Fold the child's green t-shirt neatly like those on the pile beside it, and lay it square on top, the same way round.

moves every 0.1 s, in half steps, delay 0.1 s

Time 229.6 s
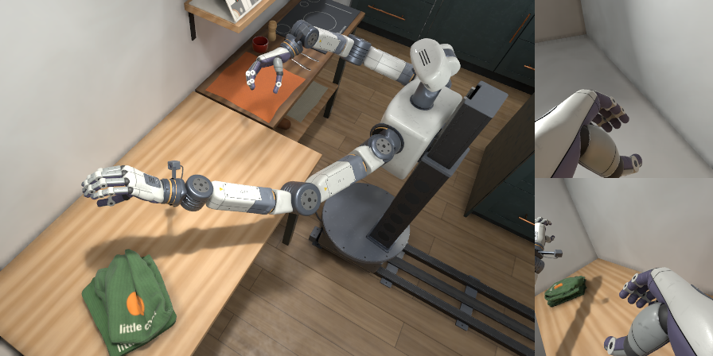C556 R513702477488557419401488506057t515510625i521582625m504583625r488583622l472585609e601721556 L420679359410517460521598494047t515484625i521423625m504423625r488421622l473419609e541730393

L487564492534482482500
L488574498533484478500
L491582508530486473500
L494586513527490469500
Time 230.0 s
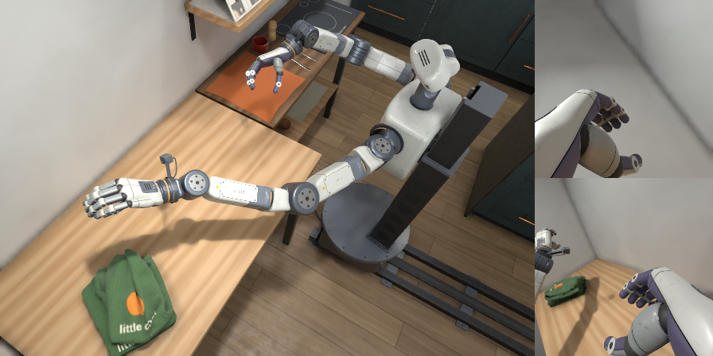C556 R513702477488557419401488506057t515510625i521582625m504583625r488583622l472585609e601721556 L418694358419538455533593519047t515484625i521423625m504423625r488421622l473419609e540732393

L495590519527494465500
L498590525525496465500
L501586530521498466500
L505580532519500466500
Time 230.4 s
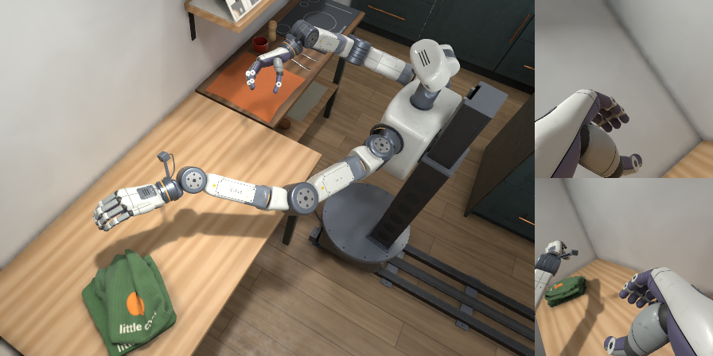C556 R513702477488557419401488506057t515510625i521582625m504583625r488583622l472585609e601721556 L418715363435566462554575538047t515484625i521423625m504423625r488421622l473419609e540733393

L507572531517502469500
L509566531513504471500
L511556527512504474500
L510544523511504478500
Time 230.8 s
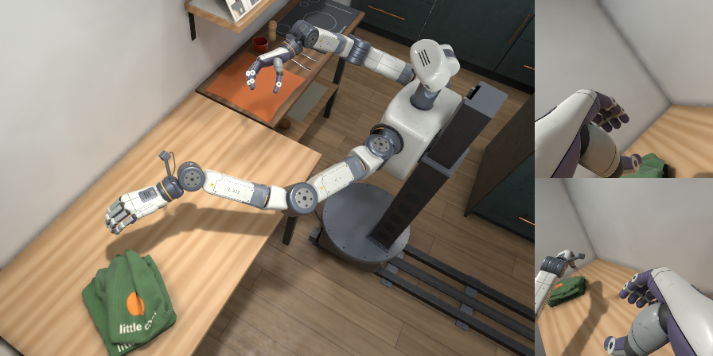C556 R513702477488557419401488506057t515510625i521582625m504583625r488583622l472585609e601721556 L420730370450581470569558543047t515484625i521423625m504423625r488421622l473419609e540735394

L507534519508502485500
L507524515504502489500e502494498
L503514508503502493500
L502504502
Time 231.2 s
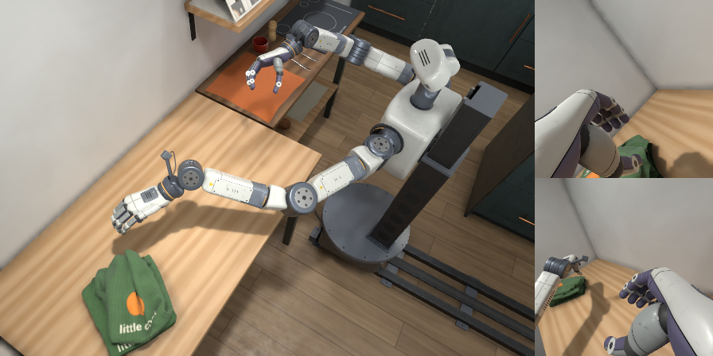C556 R513702477488557419401488506057t515510625i521582625m504583625r488583622l472585609e601721556 L422736373456586474574551544047t515484625i521423625m504423625r488421622l473419609e540734394

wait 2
Lt508509500i500492500m500492500r500491500l502502501
Lt510514501i499491500m500488501r500488500l502493499
Lt510519500i500487500m501487501r500488500l501489498
Lt509522497i500487499m501487500r500488499l498489498
